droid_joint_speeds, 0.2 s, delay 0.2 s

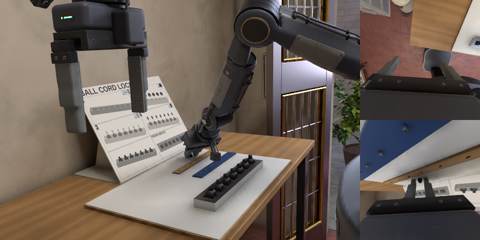R joints -26 74 -53 91 -145 9 14, 638 -326 26, 60 -44 -67, 60 80 0, 20. L joints -4 9 -14 92 -18 77 -6, 417 342 297, 0 0 -100, 0 -100 0, 110. Torso joints 508. Camera 151 675 369, 45 -87 -20, -89 -45 -5

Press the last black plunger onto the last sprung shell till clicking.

[0.00, 0.00, 0.00, 0.00, 0.00, 0.00, 0.00, 0.93, 0.00, 0.00, 0.00, 0.00, 0.00, 0.00, 0.00, 0.00, 0.000]
